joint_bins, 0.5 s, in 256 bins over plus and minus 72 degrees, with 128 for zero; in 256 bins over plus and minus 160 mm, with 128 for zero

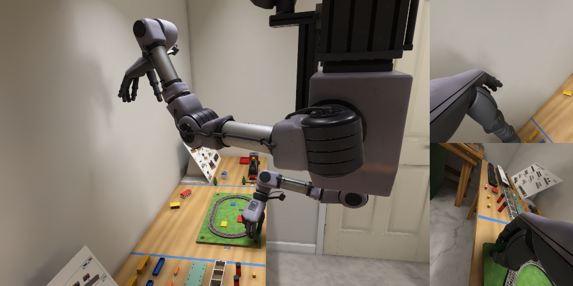R joints -20 7 119 41 -85 -68, 284 -196 910, -1 0 -100, 30 95 0, 16, tips 15 31 124, 22 61 125, 5 62 126, -12 42 59, -28 39 53. L joints 80 -22 71 162 115 -172, 623 -33 1484, 0 0 -100, -100 0 0, 96, tips 15 12 123, 26 -105 124, 5 -106 125, -16 -106 122, -40 -102 103. Torso joints 790. Base. Camera 44 719 1606, 38 -87 -30, -92 -39 -5

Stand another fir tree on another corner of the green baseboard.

128 128 125 128 130 126 1 128 128 128 128 128 128 128 128 128 128 128 128 128 128 128 128 128 128 128 128 128 255 128 128 128 128 128 128 128 128 128 128 128 128 128 128 128 128 128 128 128
